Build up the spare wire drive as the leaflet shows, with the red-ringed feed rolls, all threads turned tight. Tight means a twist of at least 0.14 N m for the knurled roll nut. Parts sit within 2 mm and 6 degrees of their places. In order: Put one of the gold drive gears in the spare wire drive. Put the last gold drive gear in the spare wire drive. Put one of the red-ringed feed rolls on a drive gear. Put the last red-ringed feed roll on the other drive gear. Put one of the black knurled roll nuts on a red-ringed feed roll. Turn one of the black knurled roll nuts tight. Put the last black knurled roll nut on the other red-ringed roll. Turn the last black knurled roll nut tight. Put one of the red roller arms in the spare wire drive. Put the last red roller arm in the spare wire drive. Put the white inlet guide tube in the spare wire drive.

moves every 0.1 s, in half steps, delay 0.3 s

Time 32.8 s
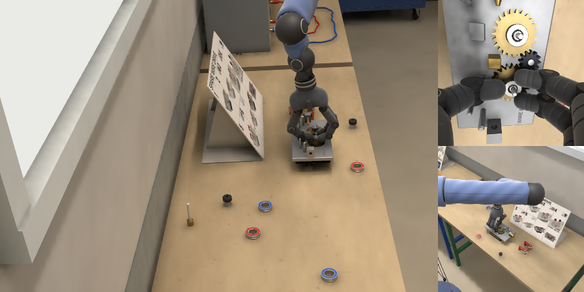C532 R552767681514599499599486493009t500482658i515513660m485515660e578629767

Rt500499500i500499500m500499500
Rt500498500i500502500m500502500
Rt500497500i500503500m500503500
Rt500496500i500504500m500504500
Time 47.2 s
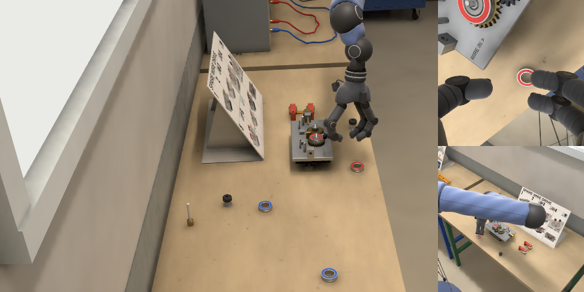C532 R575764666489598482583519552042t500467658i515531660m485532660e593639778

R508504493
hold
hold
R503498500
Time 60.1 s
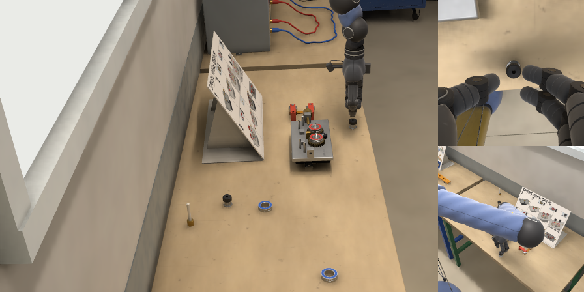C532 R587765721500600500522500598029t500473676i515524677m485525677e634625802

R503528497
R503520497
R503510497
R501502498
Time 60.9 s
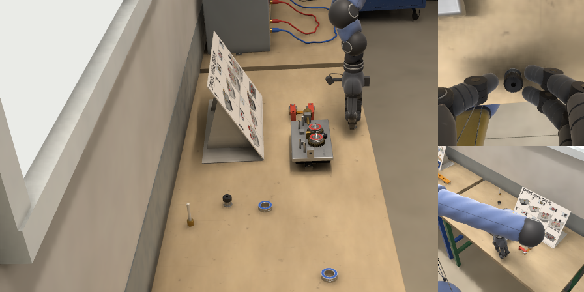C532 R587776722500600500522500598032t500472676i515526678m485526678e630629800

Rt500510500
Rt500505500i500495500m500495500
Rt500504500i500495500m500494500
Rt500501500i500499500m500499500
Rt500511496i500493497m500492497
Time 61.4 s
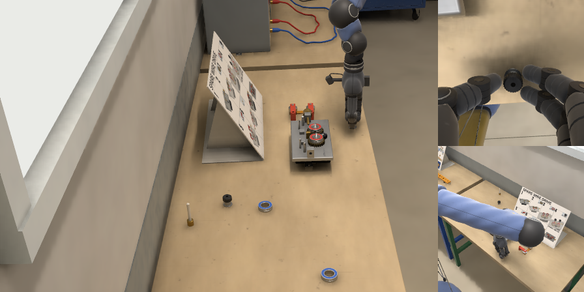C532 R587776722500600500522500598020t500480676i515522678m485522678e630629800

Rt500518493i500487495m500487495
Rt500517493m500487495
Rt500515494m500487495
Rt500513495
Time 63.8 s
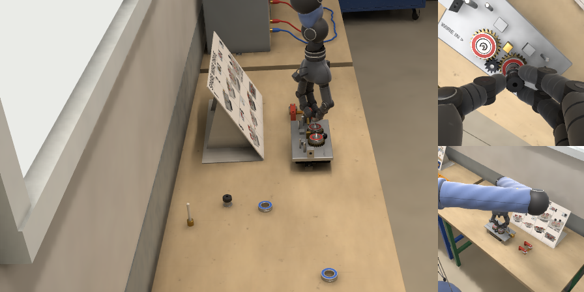C532 R554752695500600500447500585013t500483676i515519678m485519678e596622783

Ri500492497
R503500497
R503504497502498501500
R503506497
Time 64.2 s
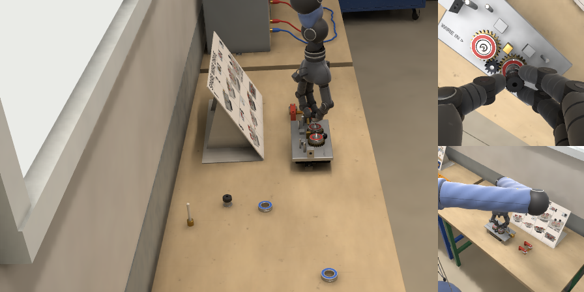C532 R554752695500600500447500585014t500483676i515519678m485519678e596622783

R503506497
R503506497
R503504497
R503504497
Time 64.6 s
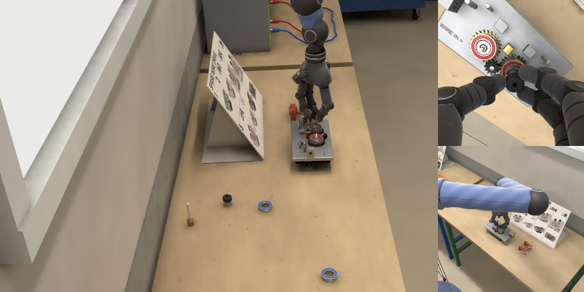C532 R554753695500600500446500584014t500483676i515519678m485519678e595623782

R503506497
R503506497
R503504497
R501500498
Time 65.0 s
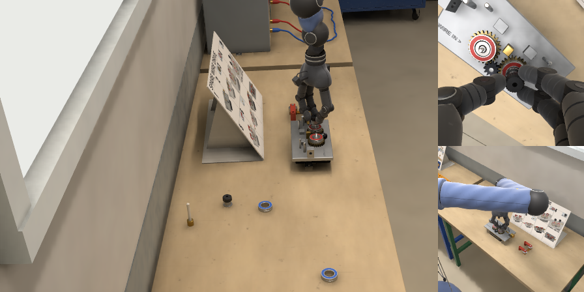C532 R554755695500600500446499584014t500483676i515519678m485519678e595624782

Rt500512495i500491497m500490497
Rt500514494i500490496m500489496
Rt500516493i500488496m500487496
R501500498500508500500
R500500497500540500500t500516493
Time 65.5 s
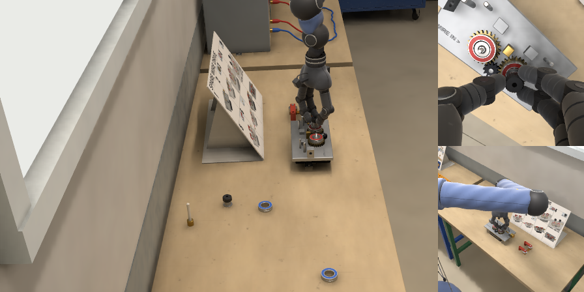C532 R554756695500600500446499584013t500483676i515518677m485519678e594624782

R500498497500576500500i500489496e506506505
R498498499500594500500
R497500497500598500500
R498500499500598500500e506510502
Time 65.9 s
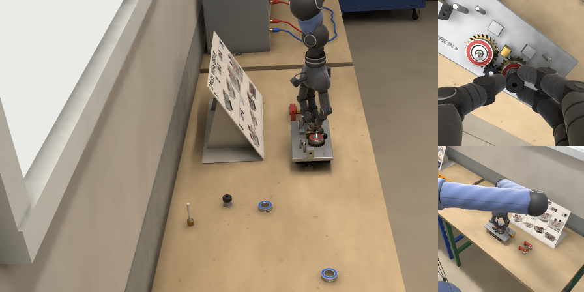C532 R554756694500600500463500593013t500483676i515518677m485519678e595624782

R498500499500598500500
R497500500500600500500t500515494i500490497m500488496
R499500502500600500500e509506508
R499500502500602500500
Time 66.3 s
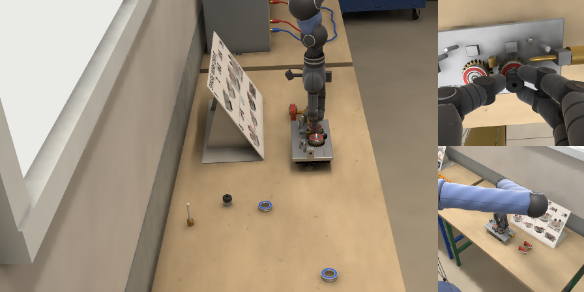C532 R553756695500600500541500591013t500483676i515518677m485519678e595626782

R499500502500600500500
R500500503500600500500
R502500501500598500500e511510506
R502500501500598500500t500513495i500491497m500489496
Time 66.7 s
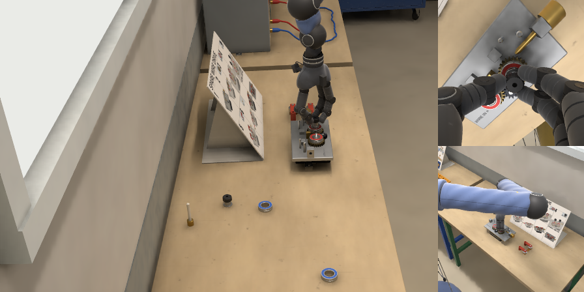C532 R552756695500600500587500549013t500483676i515518678m485519678e596627782

R503500503500598500500
R503500503500596500500e511506506
R503500500500570500500
R503500500502532501500
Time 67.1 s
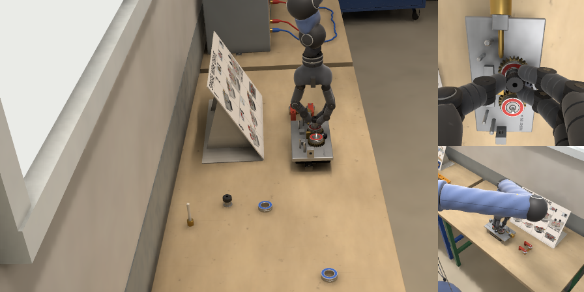C532 R552756696500600500596500471013t500483676i515518678m485519678e598630784

R501500498
hold
Rt500511495i500492497m500491496
R503500497t500505498i500496499m500496499
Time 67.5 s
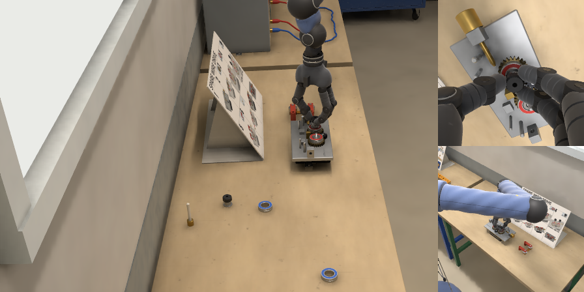C532 R553756696500600500582500443013t500483676i515518678m485519678e598630784

R503500497500500500500t500499500i500501500m500500501
R503498497498500499500t500498500i500502500m500502500
R503498497497498497500t500498500i500503500m500503500
R501498498492498491500t500497500i500504500m500504500
R500494500488500483500t500493500i500506500m500506500
R497490500483500476500t500493500i500504500m500504500
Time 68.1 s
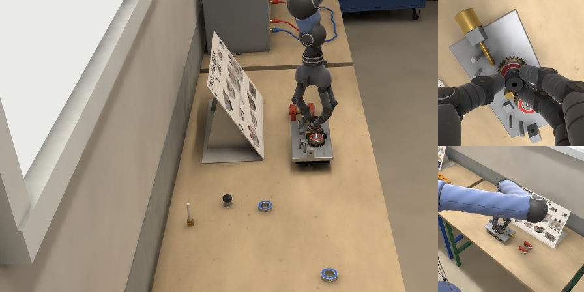C532 R553756696501600499582499443018t500480676i515520678m485521678e599630784

R494490501480500471500t500495500m500502500
R493490499478500470500
R495490493479500468500
R500490490480500471500
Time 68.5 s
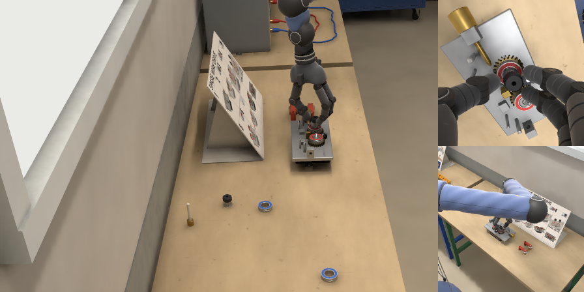C532 R552755696517598488580479444030t500473676i515525678m485526678e599630784

R506492489482500475500
R512494497488500483500
R518496507495500491500
R521498512
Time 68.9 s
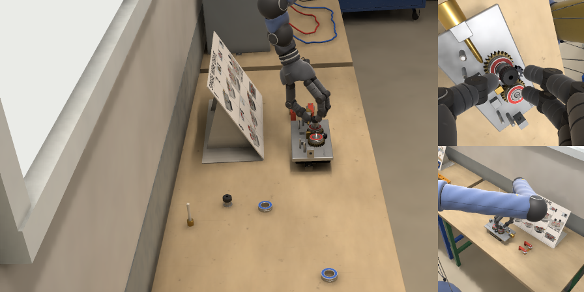C532 R552754695534591475574458448030t500473676i515525678m485526678e596631782

R526500513t500503500
R529500505t500504500e511492509
R534500499t500506500e511494509
R537498489t500507499e515502510
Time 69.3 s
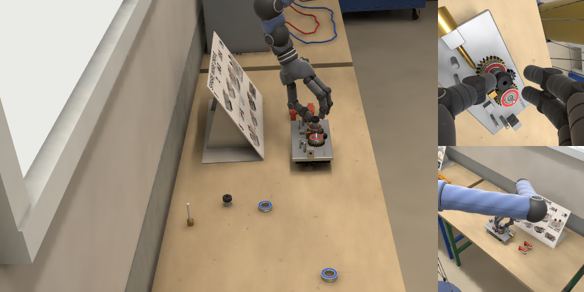C532 R555753697540587472572451450034t500469677i515525678m485526678e598632783

R543500478500498500500t500508499e512506507
R537498463t500508498e504510501
R526498454t500506498e491508492
R506498451t500503499e481512485
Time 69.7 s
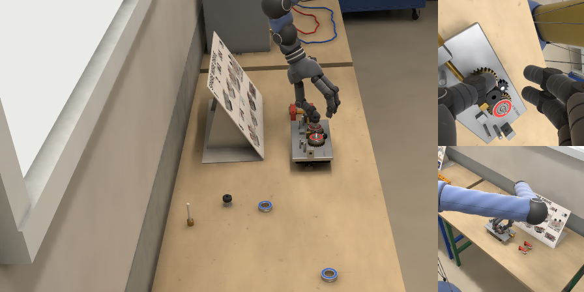C532 R561753697539588472572452449033t500470678i515525678m485526678e600631785

R486500453e468510477
R471502466t500498501
R461500484t500496501
R459500506t500494502
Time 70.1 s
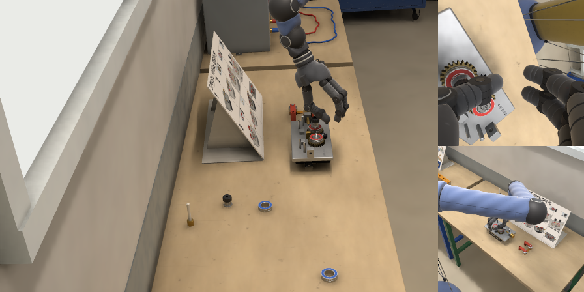C532 R564753688539588472572452450024t500479675i515525678m485526678e597633783

R464498520t500494502
R473498527t500494502
R485498529t500494501
R496500527
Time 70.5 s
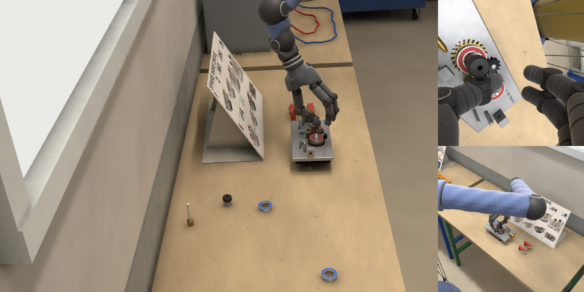C532 R556753687540587472572451451027t500476676i515525678m485526678e593633779

R504500527
R512498523
R516498518
R520498516t500502500
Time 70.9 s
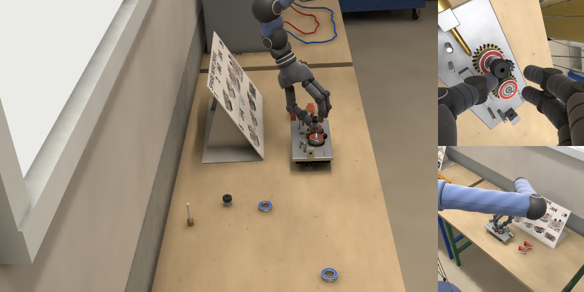C532 R553753693540587472572451451033t500470677i515525678m485526678e594632780

R524500512t500503499
R529500505t500505499
R531498499
R539498490t500507499
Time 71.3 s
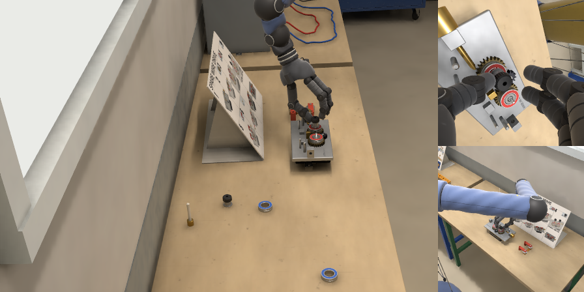C532 R555753697539588472572452451035t500468678i515525678m485526678e596632782

R544498477t500508498
R540498463t500508498e500500500
R526498454t500506498e492502494
R504498450
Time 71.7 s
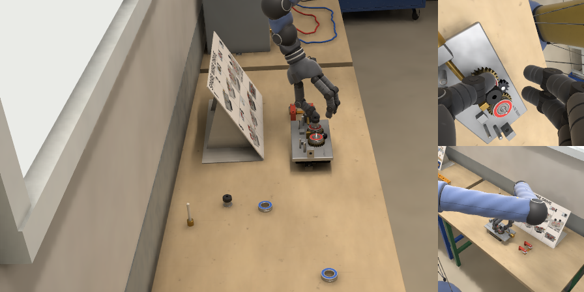C532 R562754696539588472572452450032t500471677i515525678m485526678e601632785

R486502450t500500501
R469502465
R461500484t500495502
R459500503t500493502
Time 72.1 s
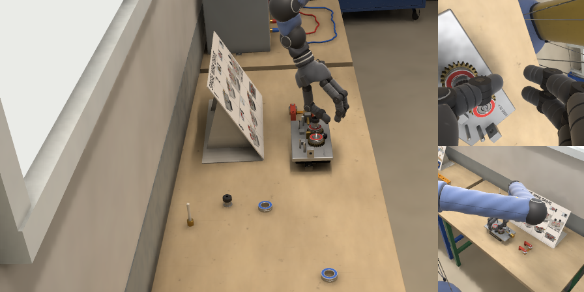C532 R564753688539588472572452450024t500480674i515525678m485526678e597633783

R464498520t500493502
R474498526t500493502
R485498529t500494501
R496498527t500495501
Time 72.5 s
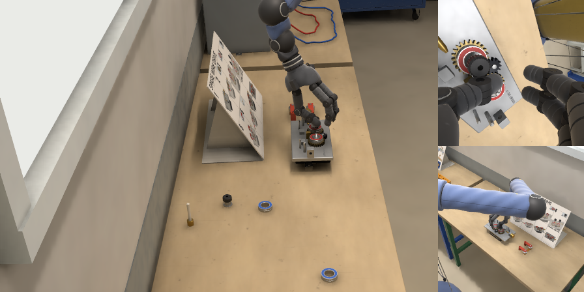C532 R555754688540587472572451451027t500476676i515525678m485526678e593634779

R504498527
R511498522
R516498518t500501500
R520498513t500502499
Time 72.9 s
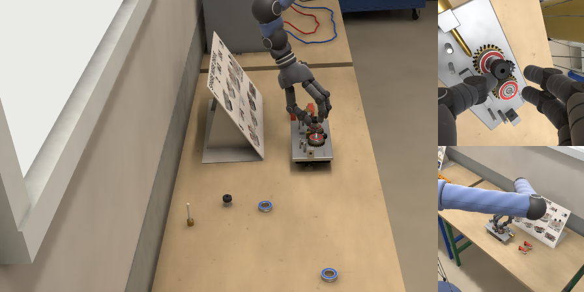C532 R553754693540587472572451451034t500469677i515525678m485526678e594633780

R522498510t500504499
R526498506t500505499e511494509
R533498501t500506499
R539498490t500507498
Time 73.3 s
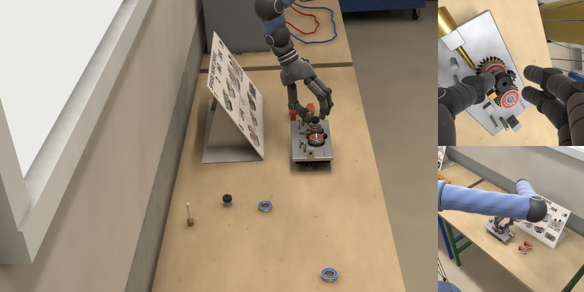C532 R556754697539588472572452450035t500468678i515525678m485526678e597632783

R546498478t500509498
R534498476t500509498
R517498485t500507499
hold
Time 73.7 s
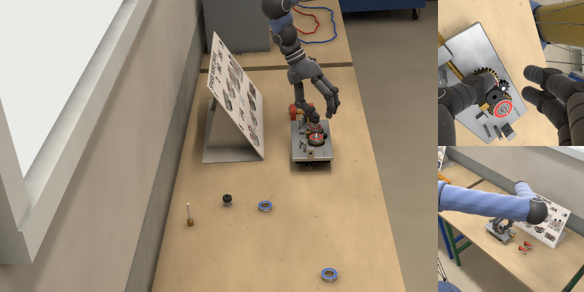C532 R562754696539588472572452450033t500471677i515525678m485526678e601632785

R501498496
R501498496
R507498482t500498500
R513498464t500497501
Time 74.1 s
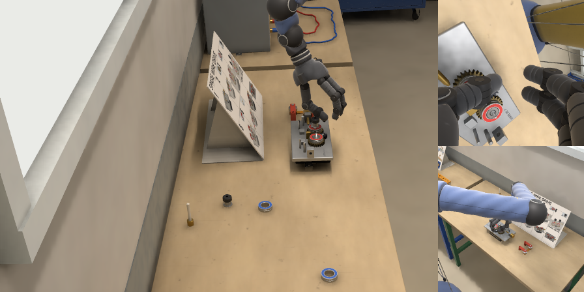C532 R564754695540587472572452450025t500478676i515525678m485526678e601632785

R505498453t500496501
R488500452t500495501
R469500462t500493502
R458502482t500492502
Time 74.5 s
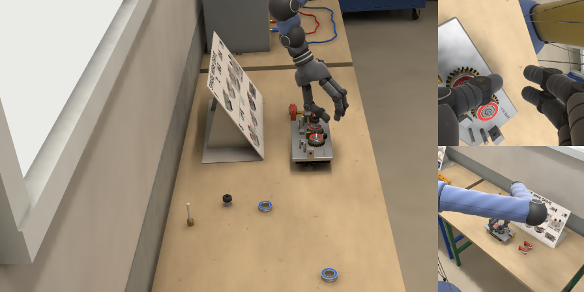C532 R565754690539588472572452449024t500479675i515525678m485526678e599633784

R458502502t500491502
R464500520t500492502e485492490
R475498528
R485496529
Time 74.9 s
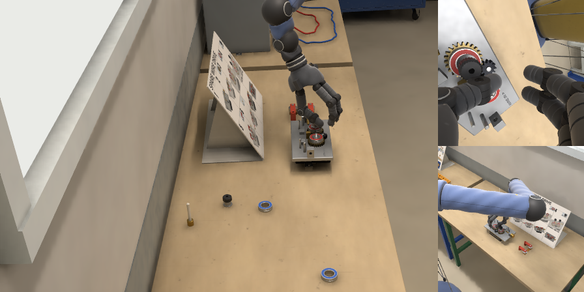C532 R557754686540588472572452450029t500474676i515525678m485526678e593634779

R497498526
R504498524t500499500
R511498519t500501500
R515498517t500503499
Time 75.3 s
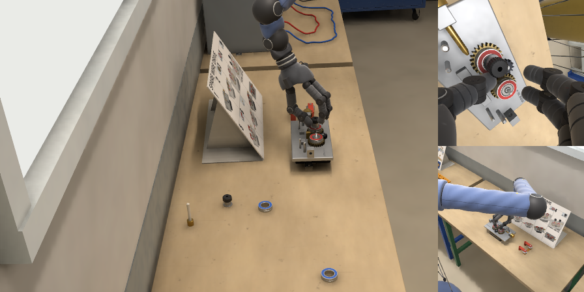C532 R553754692540587472572451451034t500469678i515525678m485526678e593632780

R519498515t500504499
R524498512t500505499
R529498505t500506499
R532498498t500507498
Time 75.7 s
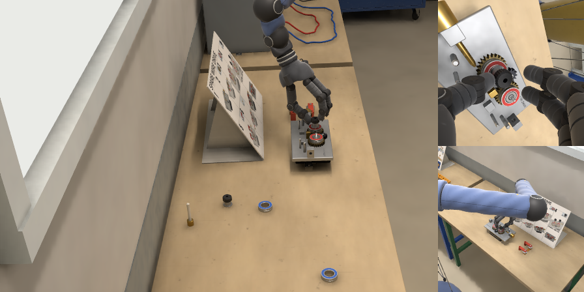C532 R555754696539588472572452451035t500468678i515525678m485526678e596632782

R540498489t500508498
R544498477t500509498
R537498463t500509498
R525498456t500506499
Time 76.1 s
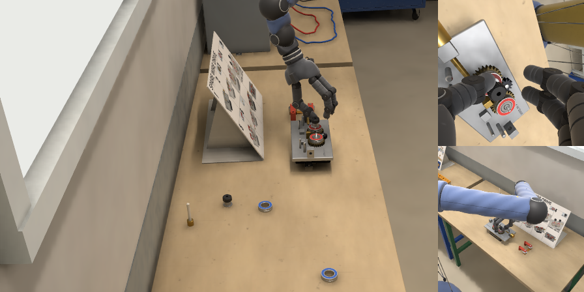C532 R560754698539588472572452450034t500469677i515525678m485526678e600632785

R506498448
R486500450t500500501e466506475
R469500465t500497501e464502474
R460500483t500494501
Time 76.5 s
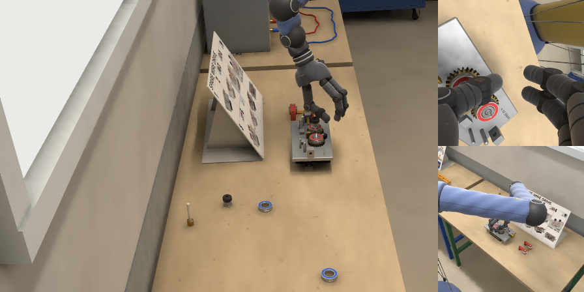C532 R565754690539588472572452450023t500480675i515525678m485526678e599633784

R459500503t500493501
R462498518t500492502
R473498527t500493502
R485498529t500494501
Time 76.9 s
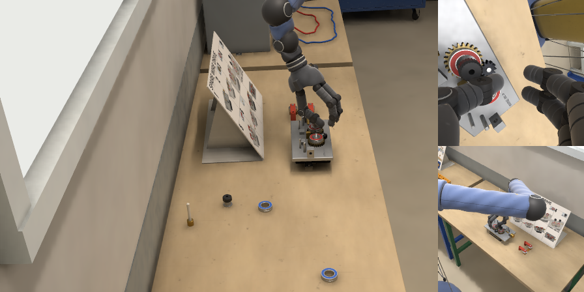C532 R559754686540588472572452450025t500478675i515525678m485526678e594633780

R496498527t500495501
R504498527
R511498522
R516498518t500501500
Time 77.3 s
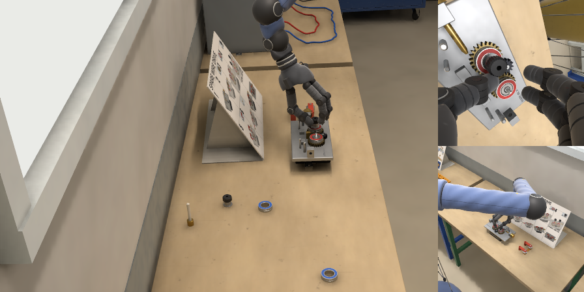C532 R553754692540587472572451451032t500471677i515525678m485526678e593633780

R519500515503500503500t500503500
R518500512503500505500t500504499
R511500509510500513500t500505499
R501502506517502521500t500505499
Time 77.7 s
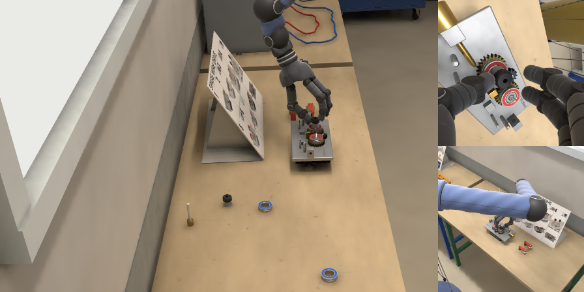C532 R555754696539588472573452450035t500468678i515525678m485526678e596632782

R493502497520502526500
R489504488520500529500e499490502
R494504485521500532500
R501504486522500533500
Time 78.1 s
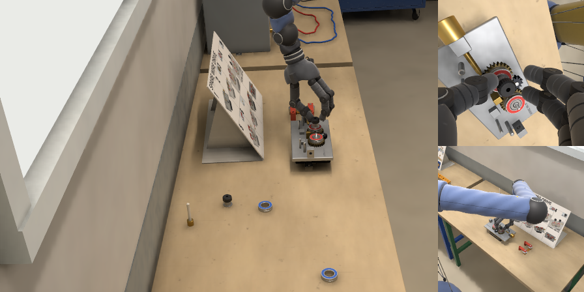C532 R554755698527595481577467446030t500473677i515525678m485526678e600631785

R506504489520500529500
R506504492515500523500
R504500495508500512500
hold
